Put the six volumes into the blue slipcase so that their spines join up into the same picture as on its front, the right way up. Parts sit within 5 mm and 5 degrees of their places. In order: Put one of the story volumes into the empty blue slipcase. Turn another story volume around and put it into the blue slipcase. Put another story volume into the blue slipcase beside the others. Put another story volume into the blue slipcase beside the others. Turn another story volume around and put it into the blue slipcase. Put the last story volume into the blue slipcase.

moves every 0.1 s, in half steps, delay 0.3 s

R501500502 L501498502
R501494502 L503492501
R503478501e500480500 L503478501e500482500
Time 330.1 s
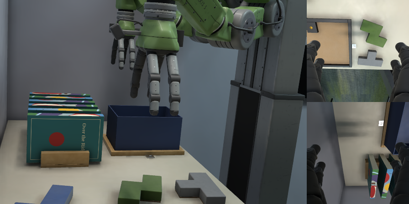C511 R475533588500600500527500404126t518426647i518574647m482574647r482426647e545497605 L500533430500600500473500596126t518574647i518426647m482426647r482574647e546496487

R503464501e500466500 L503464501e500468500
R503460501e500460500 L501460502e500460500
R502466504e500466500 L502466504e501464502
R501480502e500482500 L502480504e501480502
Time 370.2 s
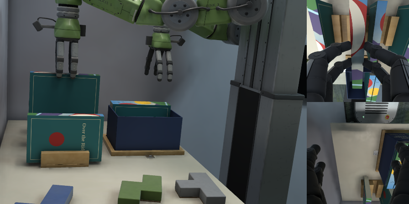C511 R507540593500600500531500405126t518426647i518574647m482574647r482426647e577497618 L441533518500600500473500596017t518516646i518483646m482483647r482516646e516488512

Re498506501 L585492535500502500500e573500506
L589496538e576510504
L592498539
L589496538498500501500
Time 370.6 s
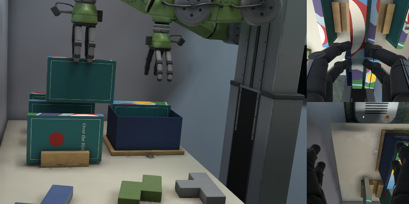C511 R507540593500600500531500405126t518426647i518574647m482574647r482426647e577497618 L453524523500600500473500596017t518516646i518483646m482483647r482516646e524484513

L590498539
L590498539500500500500e571518493
Re500502500 L589498538501502502500e566522489
L585500535499502503500
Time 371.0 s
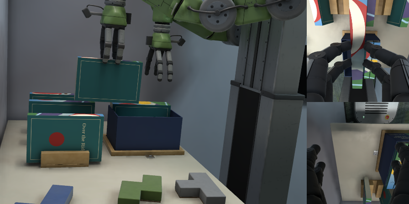C511 R507540593500600500531500405126t518426647i518574647m482574647r482426647e577498618 L472524531498600499473500596017t518516646i518483646m482483647r482516646e541487513

L572498531
L557500525500500500500
L540500518
L525502510
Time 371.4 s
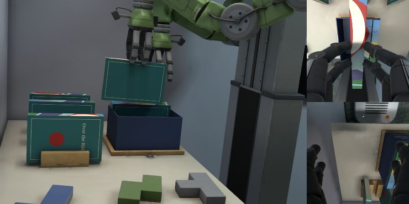C511 R507540593500600500531500405126t518426647i518574647m482574647r482426647e577498618 L490524539496600499474500597017t518516646i518483646m482483647r482516646e556491511

L511500503
hold
hold
hold
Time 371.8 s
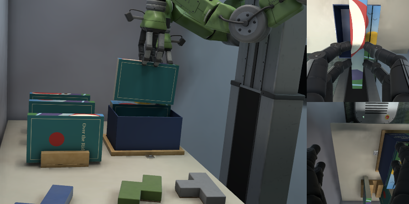C511 R507540593500600500531500405126t518426647i518574647m482574647r482426647e577498618 L498525542496600499474500597017t518516646i518483646m482483647r482516646e562492508

L501514502
L501528502
L505532502500502500500
Re500498500 L508534503e511520495
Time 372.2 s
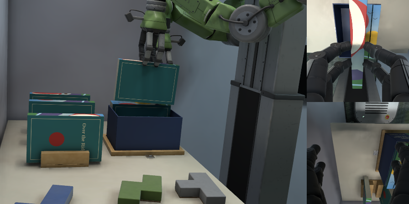C511 R507540593500600500531500405126t518426647i518574647m482574647r482426647e577498618 L498525542496600499474500597017t518516646i518483646m482483647r482516646e562491508

Re500496500 L504540500502500499500e511518495
Re500496500 L500554496504500495500e507522496
Re500496500 L493564495506500495500e504530498
Re500496500 L492574497508500494500e502538499
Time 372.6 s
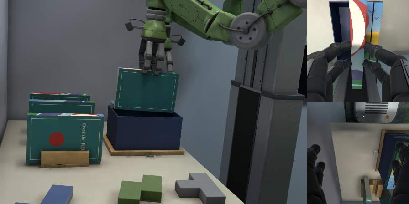C511 R507540593500600500531500405126t518426647i518574647m482574647r482426647e577498618 L499533543496600499475500597017t518516646i518482646m482483646r482516646e563496507

L494568501507500496500e504534498
L498556505504500500500
L501538506
L499520507
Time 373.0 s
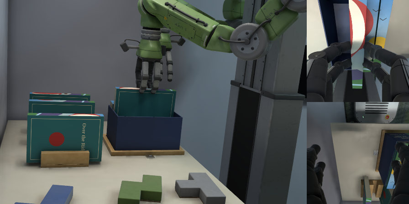C511 R507540593500600500531500405126t518426647i518574647m482574647r482426647e577497618 L497547542500600504475497597017t518516646i518482646m482483646r482516646e564503507

L499510503
L500504500
hold
hold
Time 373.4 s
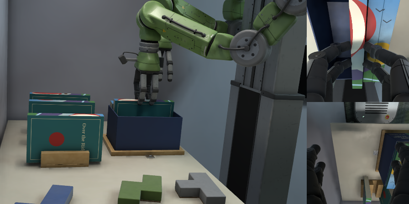C511 R507540593500600500531500405126t518426647i518574647m482574647r482426647e577497618 L497555543500600504474496597017t518516646i518482646m482483646r482516646e564507507

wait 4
L501498502t500486494i500521491m500522491r500480491
L499496503t500501500i500501500m500501500r500499500
L496490502i500499500m500499500r500501500
L490484503500500500500t500501500i500499500m500499500r500501500
L473480505497500499500t500501499i500499499m500499499r500501499
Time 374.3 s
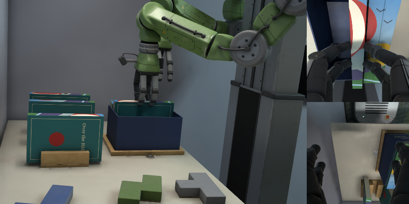C511 R507540593500600500531500405126t518426647i518574647m482574647r482426647e577497618 L497556543500600504474496597018t518516646i518482646m482483647r482517646e564507507

L454482508496498500500t500506500i500494500m500494500r500506500
L431488515496498500500t500507500i500493500m500492500r500507500
L413496520495498498500t500506501r500506500
L404498520i500497500
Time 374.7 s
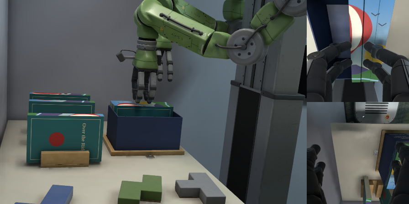C511 R507540593500600500531500405126t518426647i518574647m482574647r482426647e577497618 L494553544500600504474496597021t518518646i518481646m482481647r482519646e561506509

L404500518r500502500
L404500520499500503500t500501500
L406498519
L406498519
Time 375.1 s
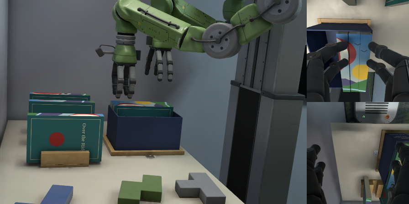C511 R507540593500600500531500405126t518426647i518574647m482574647r482426647e577497618 L477551548501600500473500596035t518525646i518474646m482474647r482525646e544504516

L404500520
L404500520
L408500518
L421504516
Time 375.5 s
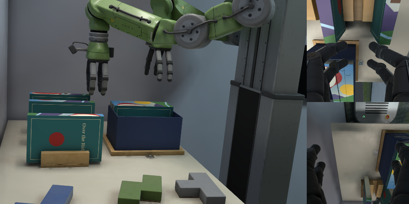C511 R507540593500600500531500405126t518426647i518574647m482574647r482426647e577497618 L456551552501600500473501596037t518526646i518474646m482474647r482526646e525499523

L438508514
L457508508
L475506504
L491502500
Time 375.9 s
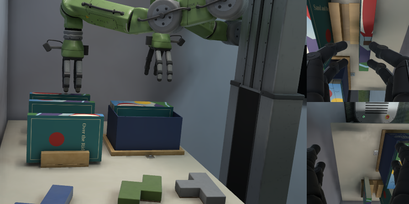C511 R507540593500600500531500405126t518426647i518574647m482574647r482426647e577497618 L436552557501600499473501596037t518526646i518474646m482474647r482526646e507490529

L500500500
hold
hold
hold
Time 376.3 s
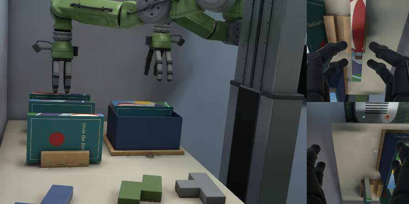C511 R507540593500600500531500405126t518426647i518574647m482574647r482426647e577497618 L429553558501600500473500596037t518526646i518474646m482474647r482526646e501485531

hold
L503498496
L504498495
hold
hold
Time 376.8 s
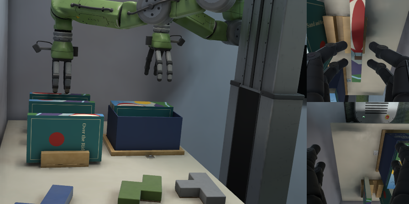C511 R507540593500600500531500405126t518426647i518574647m482574647r482426647e577497618 L429553558500600500473500596037t518526646i518474646m482474647r482526646e501485531

hold
L502508499t500495500i500505500m500505500r500496500
L502520499
L502522499t500495500i500505500m500505500r500496500
L502516499t500495500i500505500m500505500r500496500
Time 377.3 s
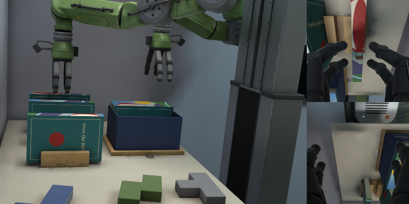C511 R507540593500600500531500405126t518426647i518574647m482574647r482426647e577497618 L429553558500600500473500596037t518526646i518474646m482474647r482526646e501486531

L504508498t500495500i500505500m500505500r500496500
L502502499t500495500i500505500m500505500r500496500
Lt500501500i500499500m500501500r500496500
Lt500501500i500499500r500496501
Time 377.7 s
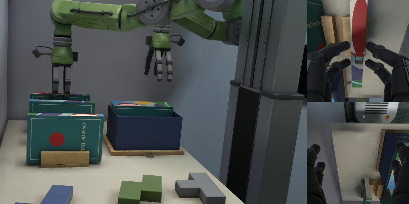C511 R507540593500600500531500405126t518426647i518574647m482574647r482426647e577497618 L429558558500600500473500596025t518520646i518479646m482479647r482522646e501486531

Lt500494498i500509497m500509497r500494498
Lt500482493i500525490m500525489r500479490
L504498498t500474488i500537481m500537480r500466481
L504486498t500472485i500539478m500539477r500463478
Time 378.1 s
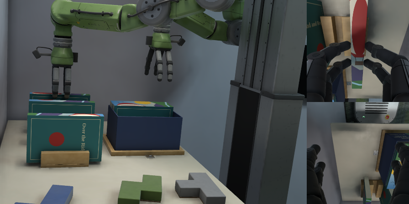C511 R507540593500600500531500405126t518426647i518574647m482574647r482426647e577497618 L429558558500600500473500596023t518519647i518480647m482481647r482518647e500486531

L502468499i500538478
L500436500m500538478
L504410498
L504394498r500464479
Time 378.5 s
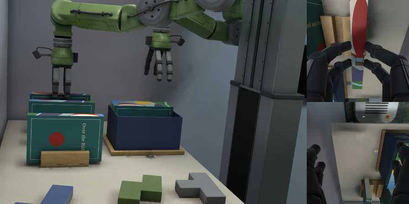C511 R507541593500600500531500405126t518426647i518574647m482574647r482426647e577497618 L429558558501600500473500596017t518517646i518483646m482483646r482517646e501487531

L505392497
L517402494
L535422489
L559452483
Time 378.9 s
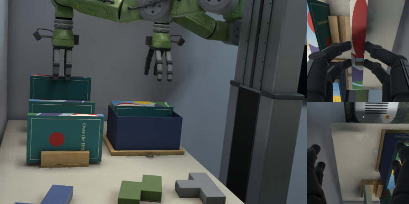C511 R507540593500600500531500405126t518426647i518574647m482574647r482426647e577497618 L429541558500600500473500596017t519516646i518483646m482483646r482517646e501482531

L576476477
L589492472
L594494472
L596498473e580510472
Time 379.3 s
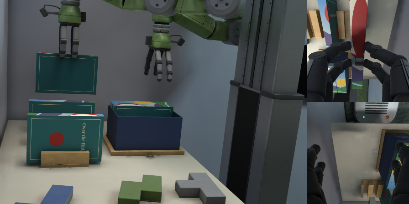C511 R507541593500600500531500405126t518426647i518574647m482574647r482426647e577497618 L436525556499600500473500596017t519516646i518483646m482483646r482517646e507479529

Re500498500 L596498473e586502470
L596498473e586510470
L596498473498500501500
L595498474
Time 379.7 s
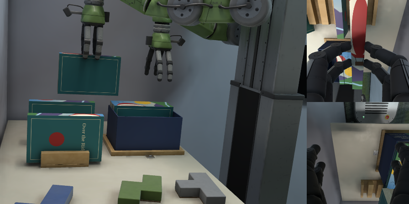C511 R507540593500600500531500405126t518426647i518574647m482574647r482426647e577497618 L457524549499600500473499596017t519516646i518483646m482483646r482517646e529484521

L594498472498502501500e583516469
L594500472496502502500
L590500474
Re500498500 L576500477498500501500e566510471
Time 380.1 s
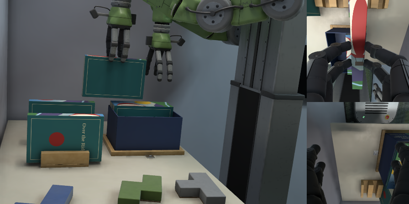C511 R507541593500600500531500405126t518426647i518574647m482574647r482426647e577497618 L475524545498600500473499596017t519516646i518483646m482483646r482517646e543487516

L561502482
L541502488
L526500494
L512500496
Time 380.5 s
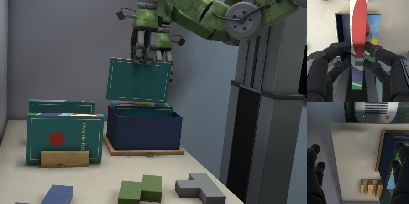C511 R507540593500600500531500405126t518426647i518574647m482574647r482426647e577498618 L493524539495600499474499596017t519516646i518483646m482483646r482517646e560491509

hold
hold
hold
hold
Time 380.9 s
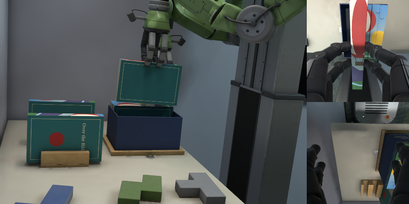C511 R507540593500600500531500405126t518426647i518574647m482574647r482426647e577498618 L500525537495600499474500596017t519516646i518483646m482483646r482517646e566492506

hold
L501500502
hold
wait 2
L499514498
